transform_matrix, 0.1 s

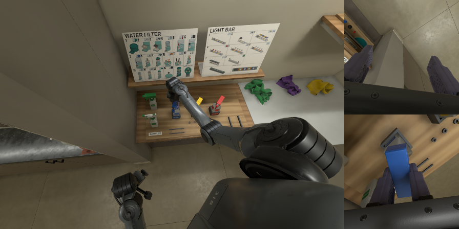R 487 -429 1078, -11 -3 -99, -96 -25 11, 28. L 310 91 1148, 0 0 -100, 0 100 0, 94. Base. Head -50 65. Camera 199 -47 1886, 28 -33 -90, -77 -64 0
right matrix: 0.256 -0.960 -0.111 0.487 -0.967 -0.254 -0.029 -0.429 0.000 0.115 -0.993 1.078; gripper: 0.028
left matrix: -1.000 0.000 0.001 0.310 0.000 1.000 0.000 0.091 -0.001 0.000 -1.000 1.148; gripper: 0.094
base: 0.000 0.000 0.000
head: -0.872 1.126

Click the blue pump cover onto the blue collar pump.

right matrix: 0.256 -0.960 -0.117 0.486 -0.967 -0.255 -0.027 -0.429 -0.004 0.120 -0.993 1.075; gripper: 0.000
left matrix: -1.000 0.000 0.000 0.310 0.000 1.000 0.000 0.091 0.000 0.000 -1.000 1.148
